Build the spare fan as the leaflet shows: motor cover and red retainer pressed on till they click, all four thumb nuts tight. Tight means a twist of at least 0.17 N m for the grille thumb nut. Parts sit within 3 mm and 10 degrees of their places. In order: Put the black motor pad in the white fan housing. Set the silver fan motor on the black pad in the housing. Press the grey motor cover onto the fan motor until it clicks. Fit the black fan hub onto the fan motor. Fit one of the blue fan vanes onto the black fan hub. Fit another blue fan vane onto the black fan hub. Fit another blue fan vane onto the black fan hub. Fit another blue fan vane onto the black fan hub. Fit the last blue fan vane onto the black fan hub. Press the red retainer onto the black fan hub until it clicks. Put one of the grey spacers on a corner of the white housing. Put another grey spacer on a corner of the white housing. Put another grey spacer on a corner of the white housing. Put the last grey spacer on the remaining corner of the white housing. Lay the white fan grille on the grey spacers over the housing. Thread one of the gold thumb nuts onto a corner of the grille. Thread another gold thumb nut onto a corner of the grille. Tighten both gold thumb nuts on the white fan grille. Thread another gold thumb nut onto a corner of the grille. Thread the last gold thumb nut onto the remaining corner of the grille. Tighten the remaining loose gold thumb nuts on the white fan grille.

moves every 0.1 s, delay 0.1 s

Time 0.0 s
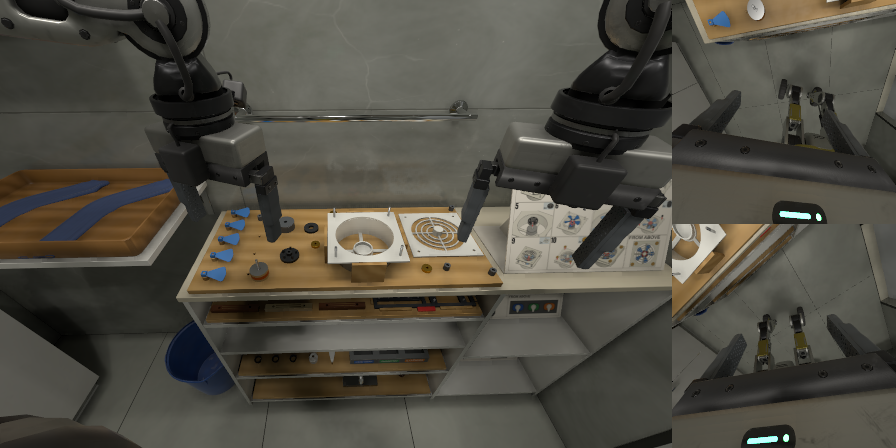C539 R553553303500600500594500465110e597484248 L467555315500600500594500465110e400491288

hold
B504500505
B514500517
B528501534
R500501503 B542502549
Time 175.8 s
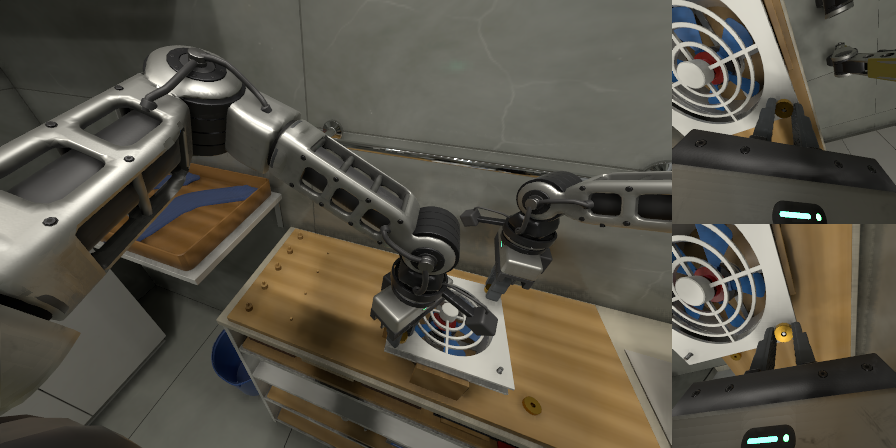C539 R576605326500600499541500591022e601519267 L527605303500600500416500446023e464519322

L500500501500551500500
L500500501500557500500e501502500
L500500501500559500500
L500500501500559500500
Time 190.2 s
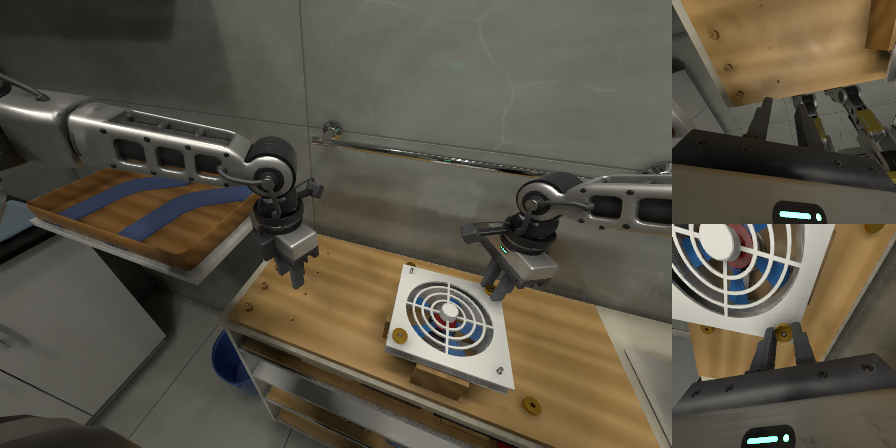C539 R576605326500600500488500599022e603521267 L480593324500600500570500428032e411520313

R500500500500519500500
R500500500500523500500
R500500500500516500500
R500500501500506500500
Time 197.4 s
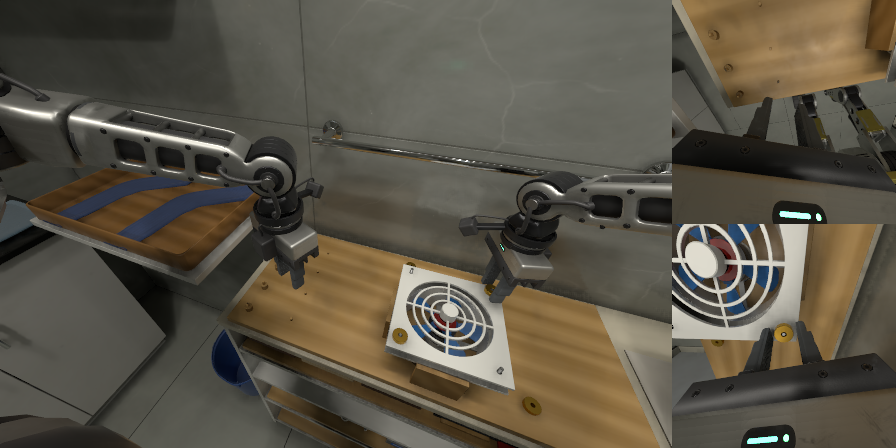C539 R575605326500600500501500600033e603521266 L480593324500600500570500428032e411520313

R500499500500446500500
R500500500500445500500
R500501500500445500500
R500500501500446500500
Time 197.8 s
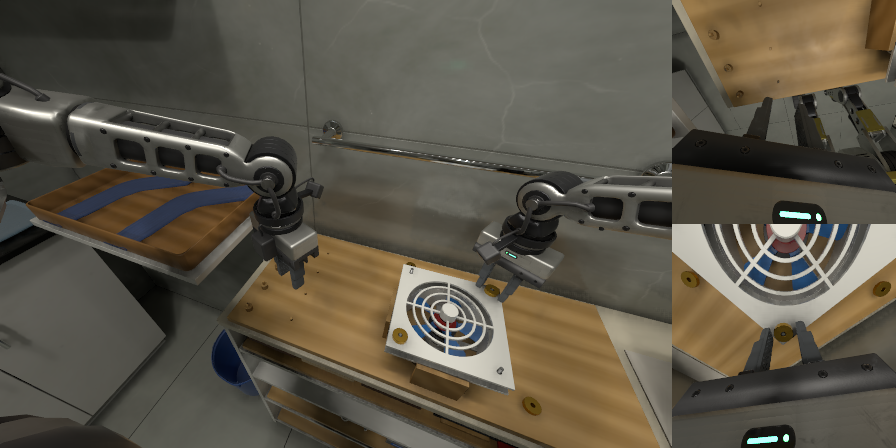C539 R576605326500600500429500570033e604523266 L480593324500600500570500428032e411520313

R500499501500446500500e501502499
R500500500500446500500
R500500500500446500500
R500500500500446500500
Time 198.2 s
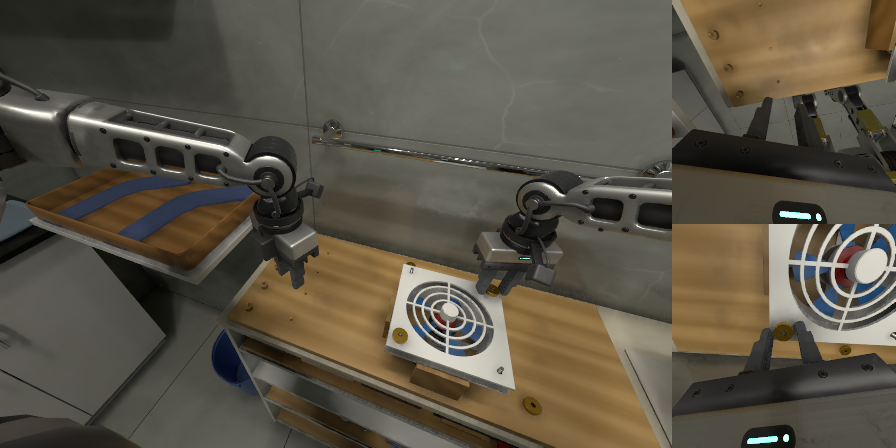C539 R575605327501600500400501496033e604525266 L480593324500600500570500428032e411520313

R500500500500446501500
R500500500500445500500e501503500
R500501500500445500500
R499500500500446500500
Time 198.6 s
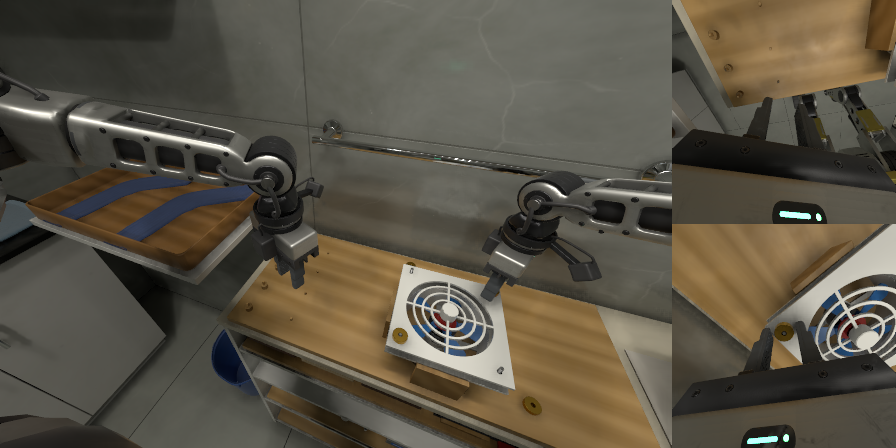C539 R576605327500600500435500424033e605527265 L480593324500600500570500428032e411520313

R500500500500446500500
R500500500500446500500
R501500500500446500500e500500500
R500500500500446500500
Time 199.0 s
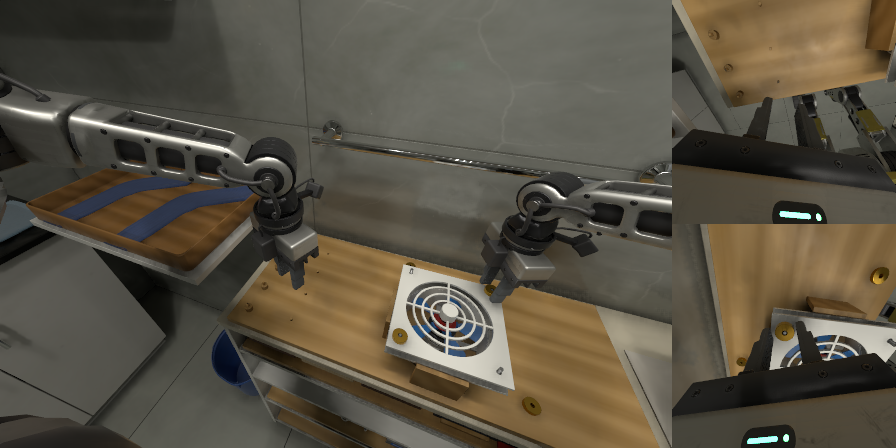C539 R575605327500600500511500401033e606529265 L480593324500600500570500428032e411520313

R500500500500446500500
R500501499499446500500
R500500500500447500500
R499499501500457500500
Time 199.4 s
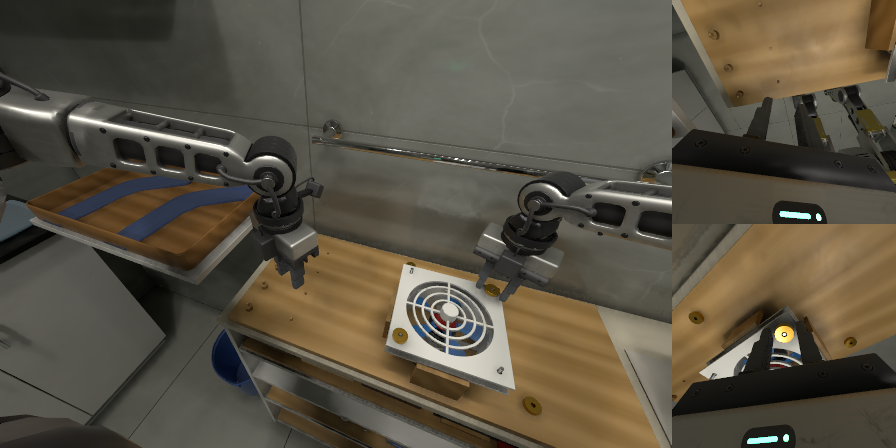C539 R576605326500600500580500440033e606529264 L480592324500600500570500428032e411520313

R500500500500469500487
R500500500500483500500
hold
hold
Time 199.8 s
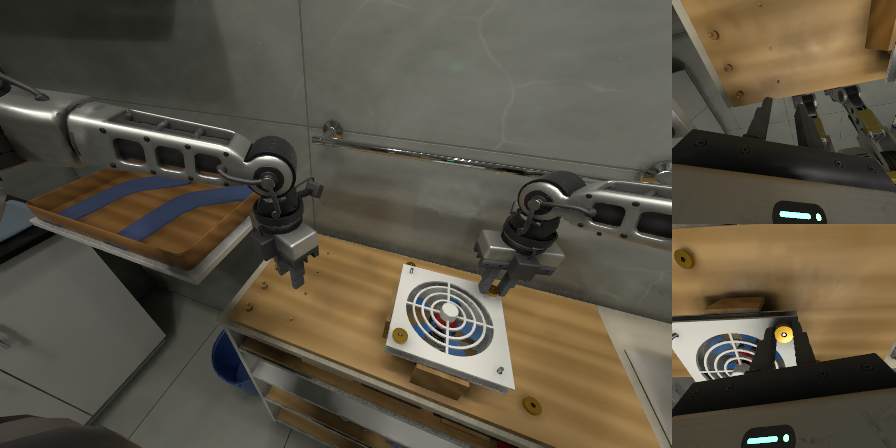C539 R576605327500600500599500484023e606530264 L480593324500600500570500428032e411520313

R499500500500502500500
R499500500500510500500
R499500500500521500500e499497501
R499500500500537500500
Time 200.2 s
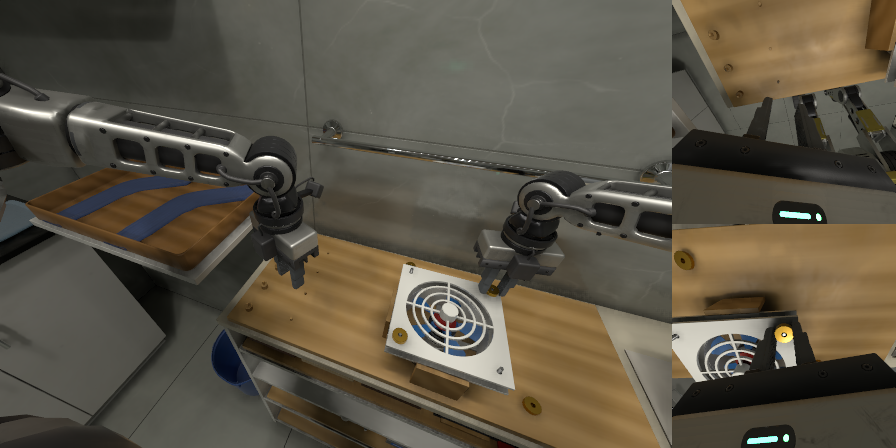C539 R575605327500600500598500479023e606530264 L480593324500600500570500428032e411520313

R499500500500550500500
R499500500500556500500
R499500500500558500500e498496502
R499500500500558500500
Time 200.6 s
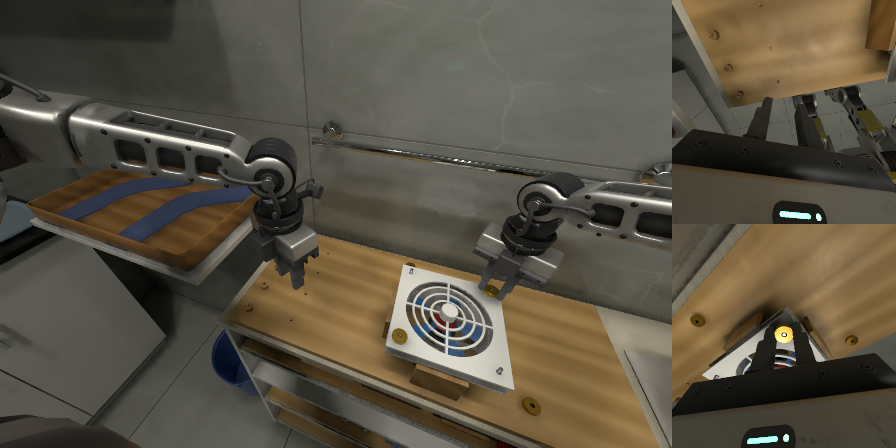C539 R576605326500600500563500422023e606530264 L480593324500600500570500428032e411520313

R499501500500558500500
R499501501500558500500e498495501
R499501501500558500500
R499501501501558500500
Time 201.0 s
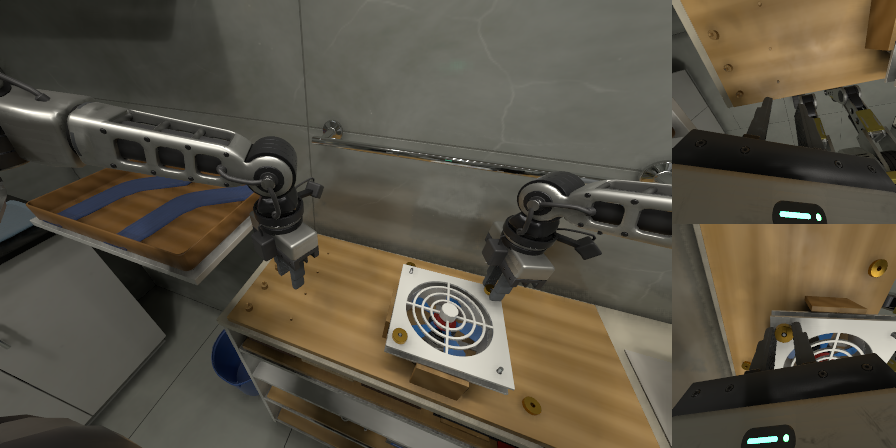C539 R576605326500600500482500402023e605528265 L480593324500600500570500428032e411520313

R499501501501558500500
R499501501501558500500
R499501502501558500500e497493502
R499501502500558500500
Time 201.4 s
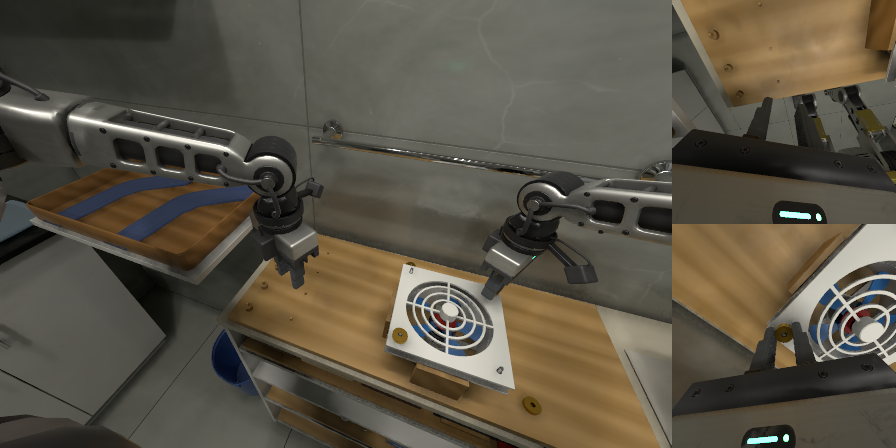C539 R576605326500600500413500450023e605526265 L480592324500600500570500428032e411520313

R499501502500558500500
R499501502501558500500
R500501502501558500500
R500501502501558500500
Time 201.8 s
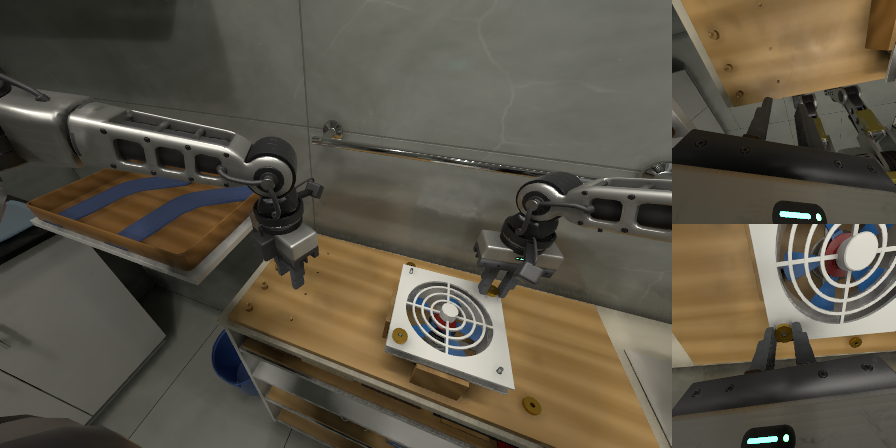C539 R575605326500600499406500534023e604524266 L480593324500600500570500428032e411520313

R500501502501558500500e497492501
R500501501500558500500
R500501501500559500500
R500501501500559500500
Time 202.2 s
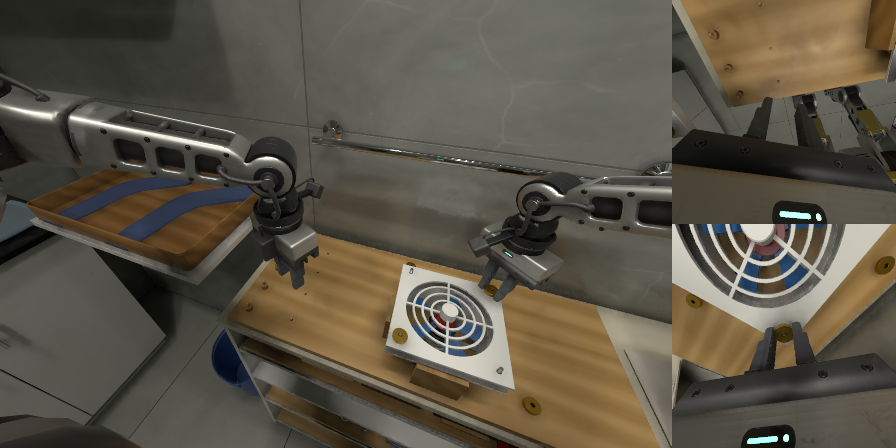C539 R575605326500600500464500593023e603522266 L480593324500600500570500428032e411520313

R500501501500557500500
R500501501500557500500
R500501500500554500500
R500501500500534500500
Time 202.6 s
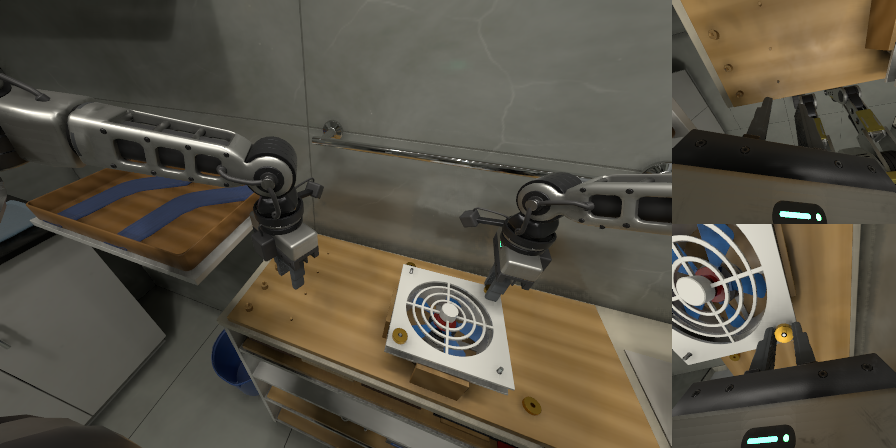C539 R575605326500600500549500587023e602520267 L480593324500600500570500428032e411520313

hold
hold
hold
R500501500500500500510
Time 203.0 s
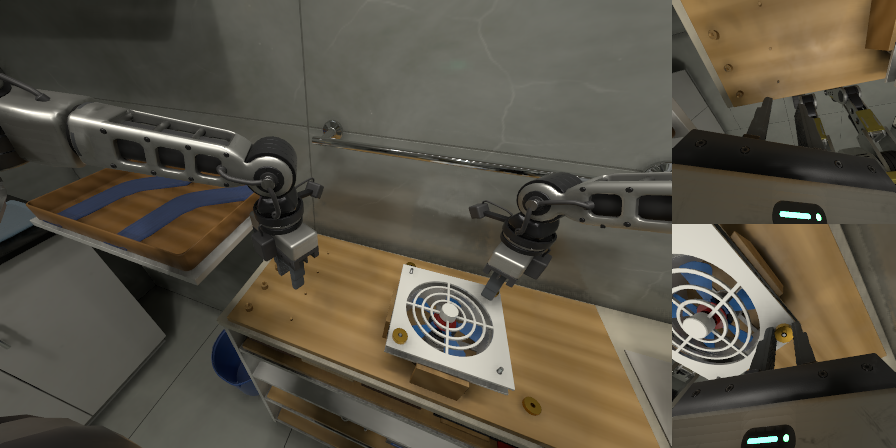C539 R575605326500600500572500569023e601519267 L480593324500600500570500428032e411520313

hold
hold
hold
R500499500500487500500
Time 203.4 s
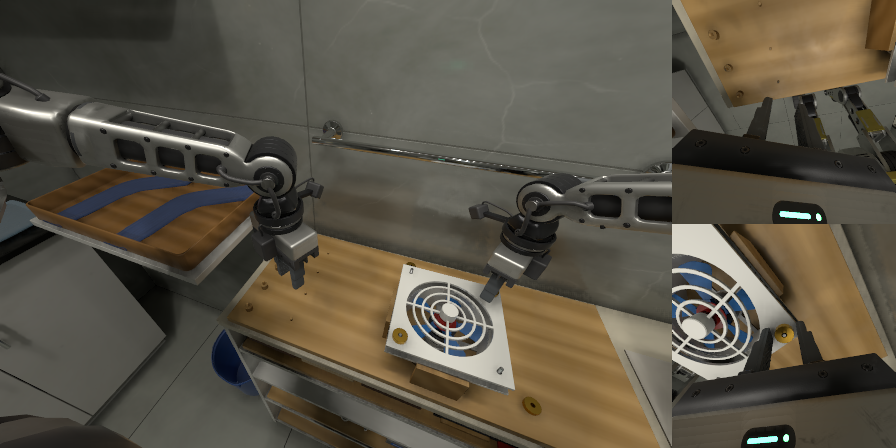C539 R575606326500600500573500569033e601519267 L480593324500600500570500428032e411520313

R500499500500463500500
R500500500500447500500e501503500
R501500500500443500500
R500500501500442500500
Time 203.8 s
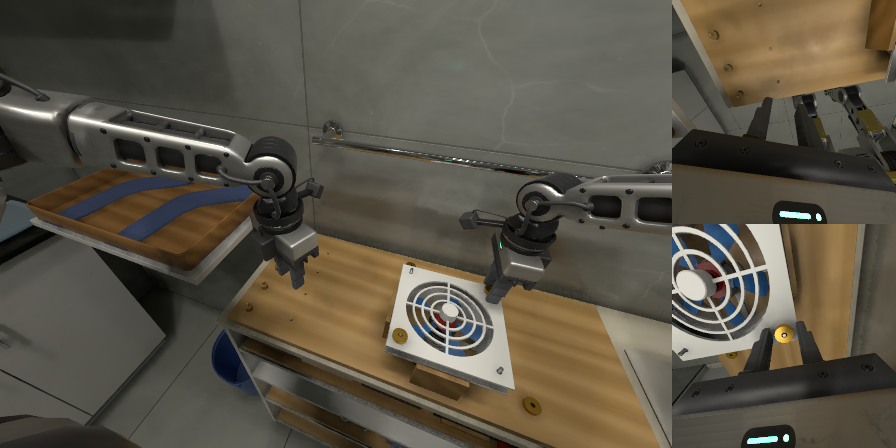C539 R575605326500600500523500597033e602520267 L480593324500600500570500428032e411520313

R500500500500442500500
R500500500500442500500
R500500500501442500500
R500500500500442500500
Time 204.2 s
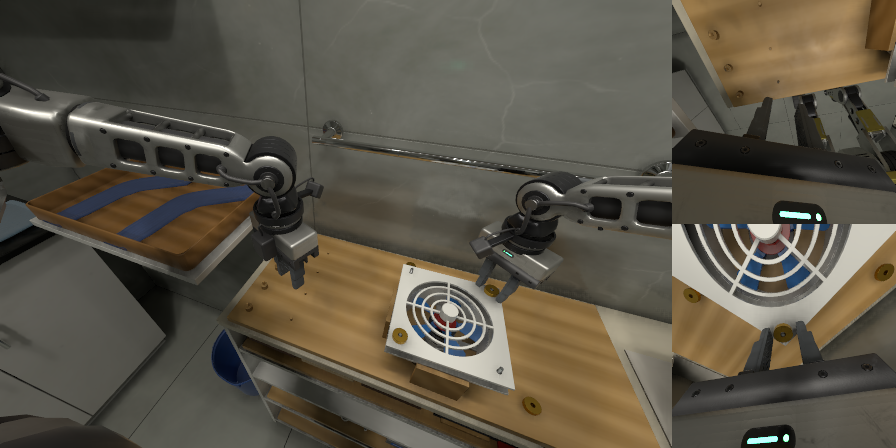C539 R575605327500600500440500580033e603523266 L480593324500600500570500428032e411520313

R501500500500441500500
R501500500500441500500e501503500
R500501500500442500500
R499500500500442500500
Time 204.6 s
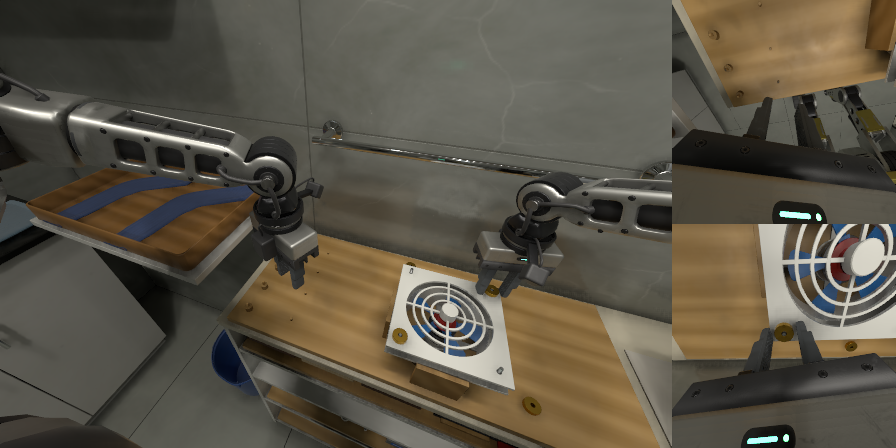C539 R576605326500600500400500504033e604525266 L480593324500600500570500428032e411520313

R500500500500442500500
R500500500500442500500
R500500500500442500500
R500500500500442501500e501501499
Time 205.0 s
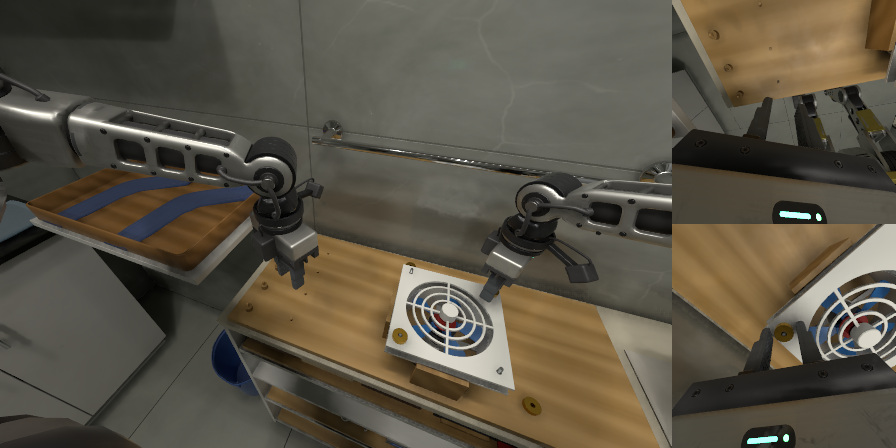C539 R575606326501600500433500426033e605527265 L480593324500600500570500428032e411520313

R500500500500442501500
R500500500500441500500
R500500500500441500500
R500500500500442500500
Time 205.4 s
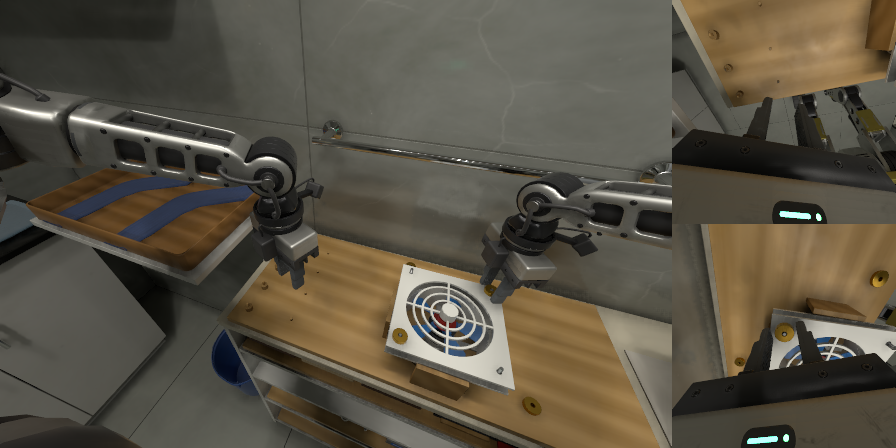C539 R575605326500600500515500401033e606528265 L480593324500600500570500428032e411520313

R501500500500442500500
R500500500500442500500
R500500500500442500500e500500500
R500500500500448500500
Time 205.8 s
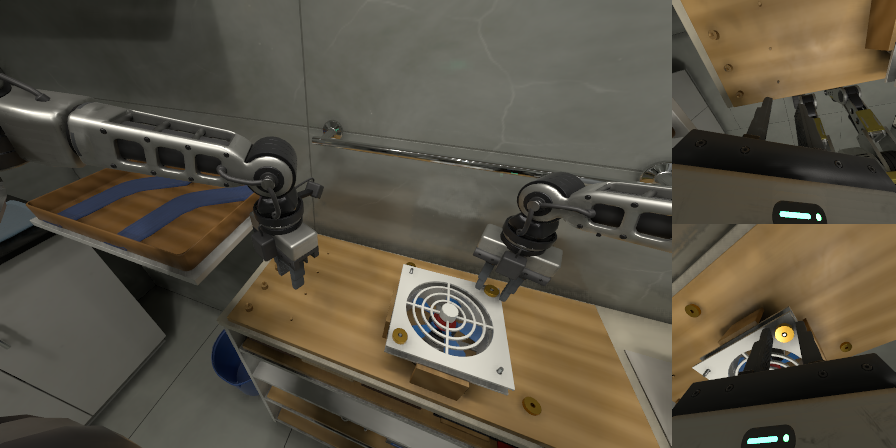C539 R576605326500600500585500448033e606530264 L480593324500600500570500428032e411520313

R499500500500460500500
R500501500500475500480
R500500500500489500500
R499500500500497500500
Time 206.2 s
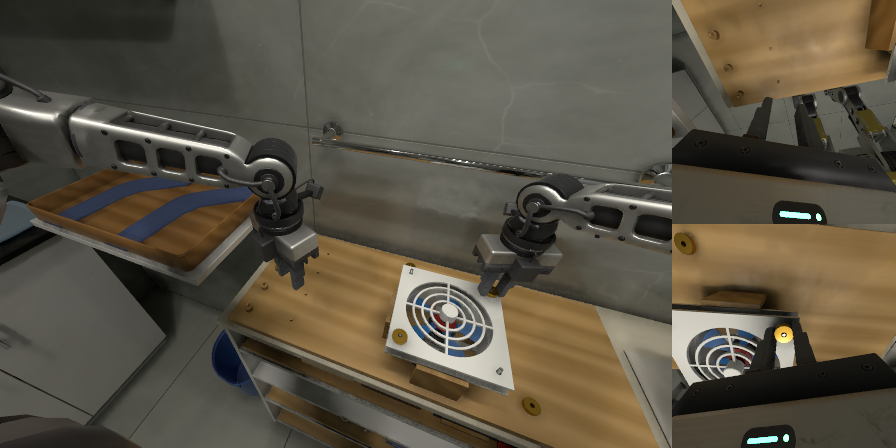C539 R576606326500600500600500497023e606531264 L480593324500600500570500428032e411520313

hold
R500500500500505500500
R500500500500514500500
R500500500500528500500
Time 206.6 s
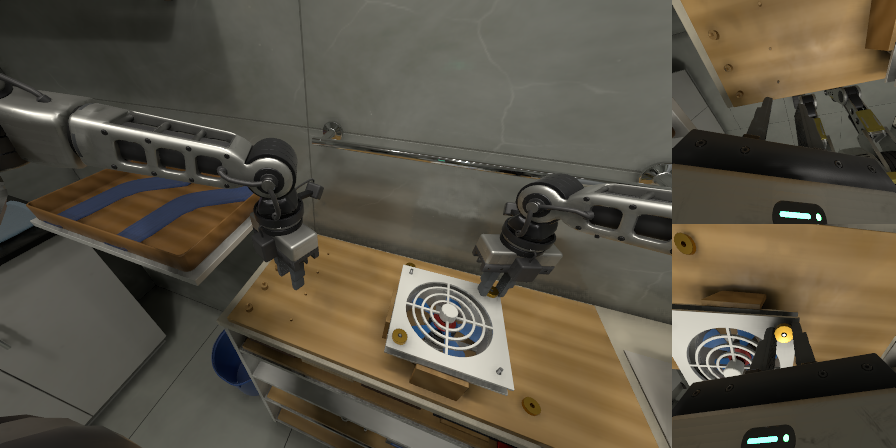C539 R576606326500600500600500492022e606531264 L480593324500600500570500428032e411520313

R499500500500543500500
R499500500500552500500e498496502
R499500500500555500500
R499500500500555500500
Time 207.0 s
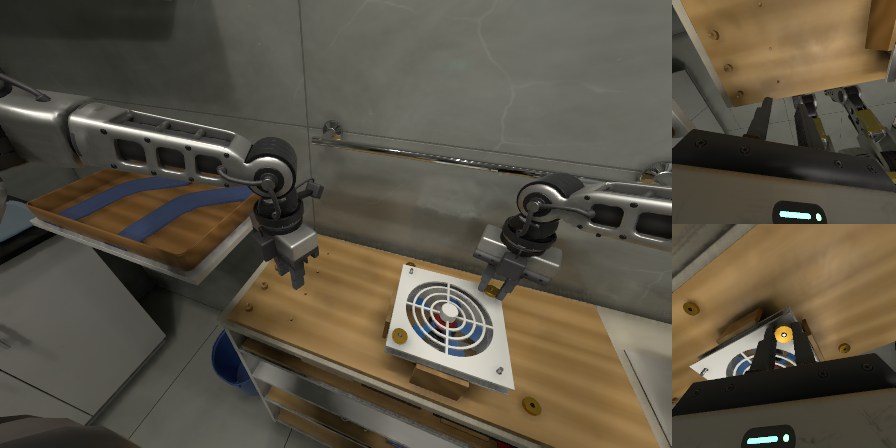C539 R576605326500600500574500433022e606530264 L480593324500600500570500428032e411520313

R499500500500555500500
R499500501500555500500e497495503
R499500501500556500500
R499500501500556500500
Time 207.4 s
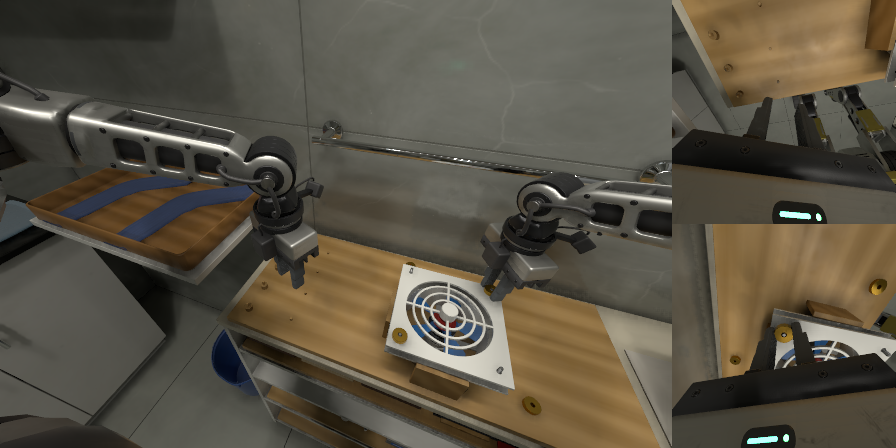C539 R576605326500600500500500400022e606528265 L480593324500600500570500428032e411520313

R499500501500555500500
R499500501500555500500
R499500501500556500500
R499500501501556500500e498493501
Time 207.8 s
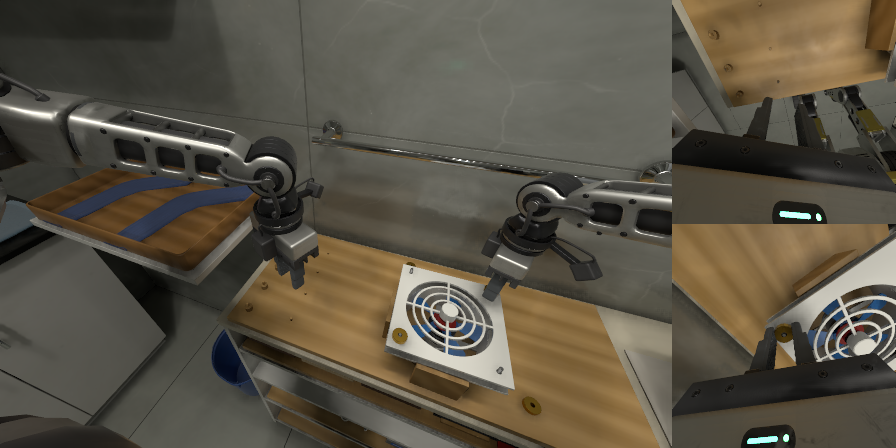C539 R576606326500600500426500433022e605527265 L480593324500600500570500428032e411520313

R499500501501555500500
R499500501500555500500
R499500501500555500500
R499500501500555500500
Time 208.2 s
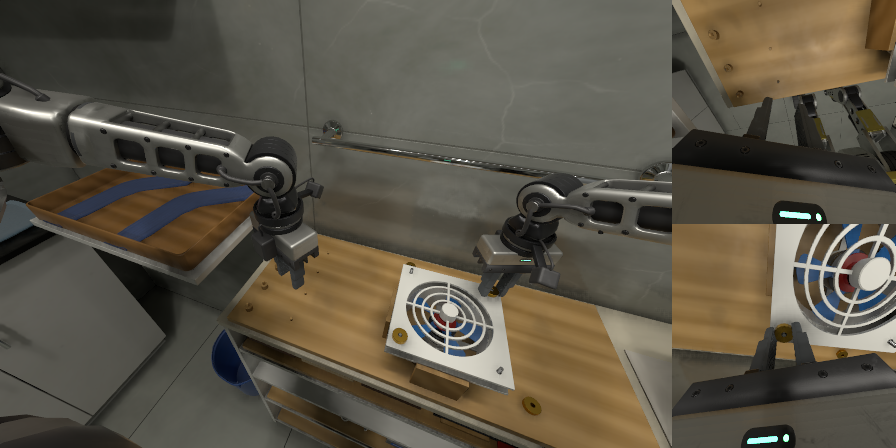C539 R575606326500600500401500510022e605525265 L480593324500600500570500428032e411520313

R500500501500556500500
R500500501500556500500e496493503
R500500501500555499500
R500500501500549499500
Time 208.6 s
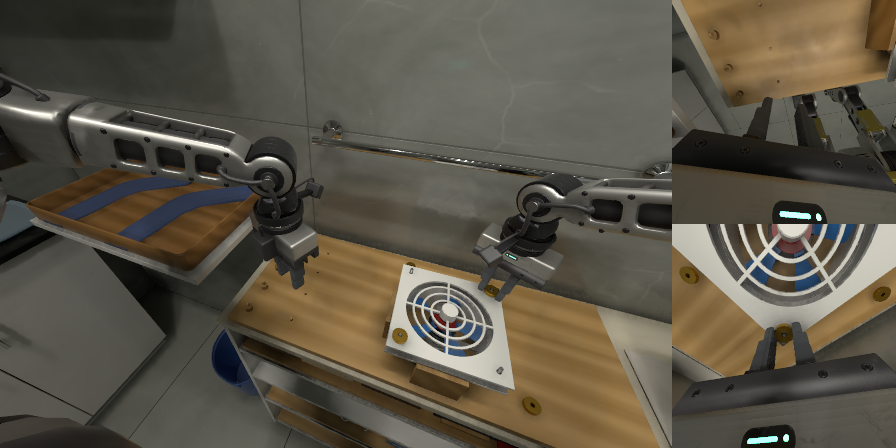C539 R575606326500600500441500581022e604523266 L480593324500600500570500428032e411520313

R500500501500539500500
R500500501500525500500
R500500501500511500500
hold
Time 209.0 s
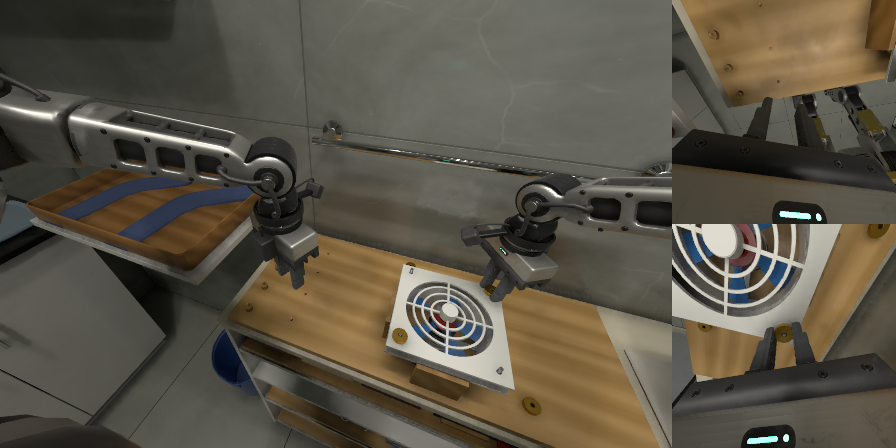C539 R575606326500600500485500599022e603522266 L480593324500600500570500428032e411520313

hold
R500500501500517500500
R500500501500530500500
R500500501500522500500
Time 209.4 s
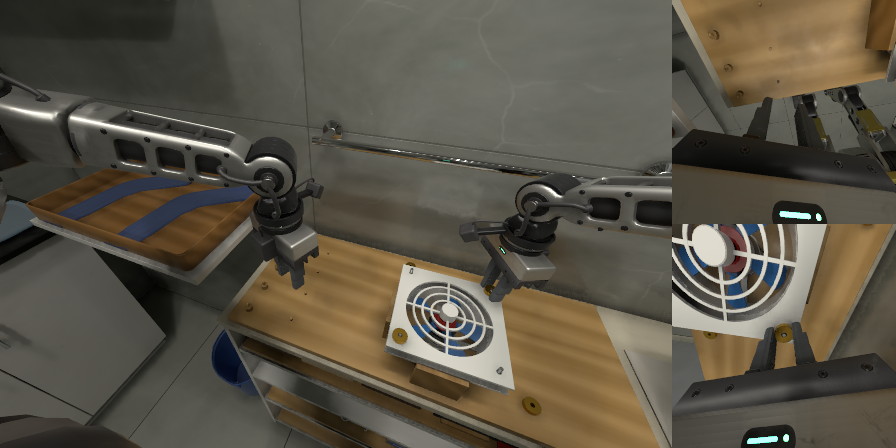C539 R575606326500600500501500600023e603522267 L480593324500600500570500428032e411520313

R500500501500509500500
hold
hold
R501500501500501500510 L512503507501496499505
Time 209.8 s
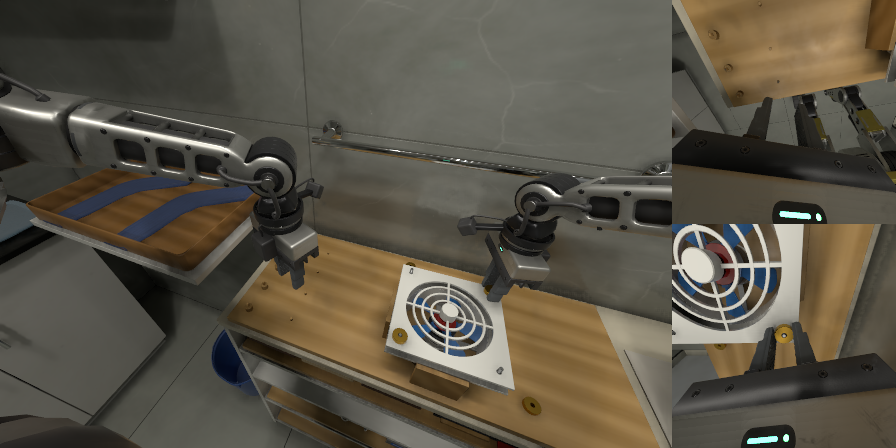C539 R575606326500600499514501599023e602521267 L480593324500600500570500428032e411520313

R501499501500501500509 L526506514501492498500
R501494500 L539509520502486496500
R500488497500498500505 L546511525504481494500
R501486487500485500500 L548512527505478493500
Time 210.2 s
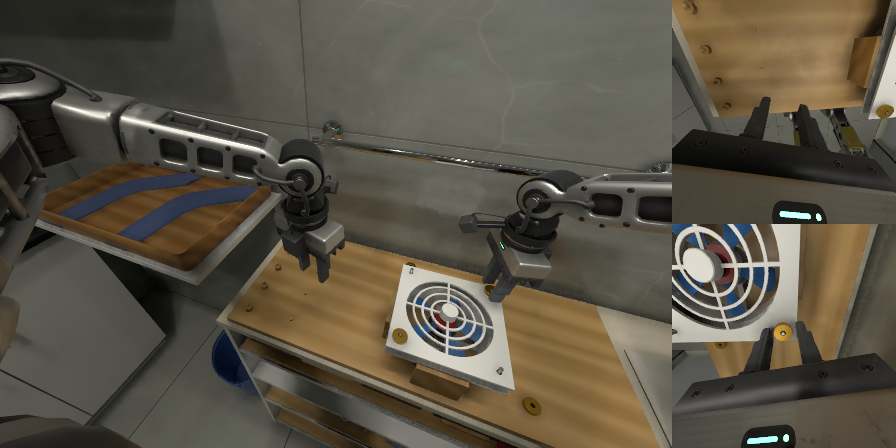C539 R576604326500600500514500599033e602521266 L493596331504600503580498441037e420521318

R503488475500470500500 L549512527506476492500
R505490468500458500500 L549512526507475493500e544506510
R506493467500450500500 L549512526508475493500e545504507
R507498468500448500500 L549510528508476494500
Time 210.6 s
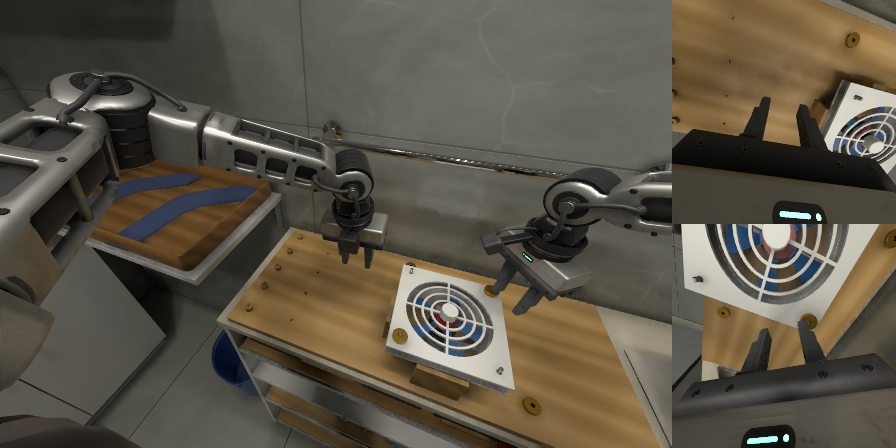C539 R577599315500600500465500594037e609517259 L514601342511598514596494472037e438524324

R508502470500447500500e516500476 L548509528508476495500
R507509472499447500500e513502480 L548508528509477496500
R506516474499448500500 L547509527509479497500
R504520476499448500500 L543509525507483498500
